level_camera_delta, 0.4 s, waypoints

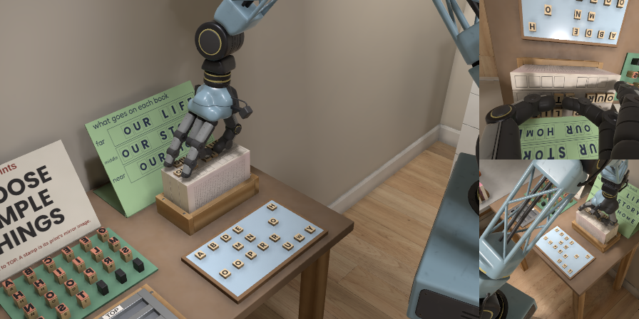R -78 692 1059, -10 99 -10, -70 -14 -70, 10, tips 0 -19 158, 30 106 170, 0 15 159, -30 106 171. Camera 1608, -1 56 83, 100 2 0

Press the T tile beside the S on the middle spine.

R500501500500500500506t500498500i500500500m500503500r500500500
